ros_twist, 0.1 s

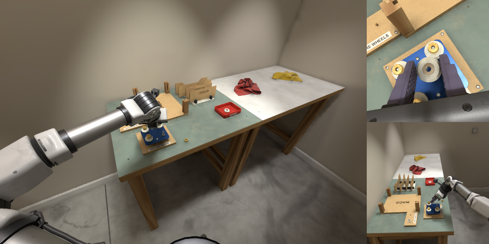R 721 236 105, 59 19 -78, 31 -95 0, 32. Base. Camera 254 16 511, 76 15 -63, 19 -98 0

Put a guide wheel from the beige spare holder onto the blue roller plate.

twist: {linear: {x: -0.033, y: -0.103, z: -0.025}, angular: {x: 0.05, y: -0.04, z: 0.29}}
gripper: {position: 0.026}
cmd_vel: {linear: {x: 0.000, y: 0.000}, angular: {z: 0.00}}
